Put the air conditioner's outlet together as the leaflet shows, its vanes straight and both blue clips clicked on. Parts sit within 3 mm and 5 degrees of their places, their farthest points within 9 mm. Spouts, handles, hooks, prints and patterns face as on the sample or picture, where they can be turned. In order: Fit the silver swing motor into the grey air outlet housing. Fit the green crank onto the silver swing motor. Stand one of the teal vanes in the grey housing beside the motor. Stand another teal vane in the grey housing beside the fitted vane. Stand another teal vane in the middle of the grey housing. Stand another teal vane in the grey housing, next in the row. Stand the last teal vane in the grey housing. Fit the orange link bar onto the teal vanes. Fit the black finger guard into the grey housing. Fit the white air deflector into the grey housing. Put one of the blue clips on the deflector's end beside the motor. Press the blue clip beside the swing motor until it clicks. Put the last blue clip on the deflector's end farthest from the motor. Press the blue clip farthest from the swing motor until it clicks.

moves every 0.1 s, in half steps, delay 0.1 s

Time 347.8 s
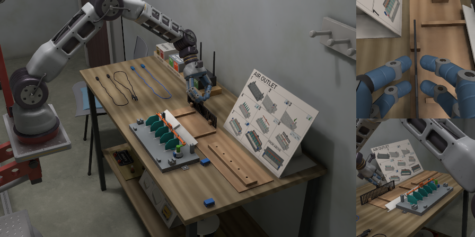C531 R523719655528577442409501458008t518489647i518513647m482513647r482487647e433621658

Rt500506500i500495500m500495500r500505500
Ri500495500m500495500r500505500
Rt500502499m500499499r500501499
Rt500507496i500490495m500490495r500510495
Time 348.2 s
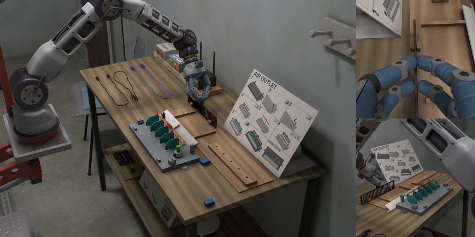C531 R523719655528577442409501458000t518495647i518508647m482509647r482491647e433621658

Rt500504498i500495497m500495497r500505497
R500498500m500495498
R500494500
R500482500
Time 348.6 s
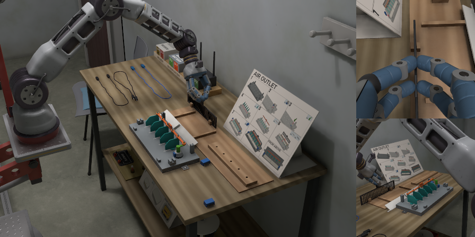C531 R523719655528577442409501458000t518495647i518508647m482508646r482492646e433621658

R500468500
R500464500t500503498i500496498
R500472500
R500484500t500502498
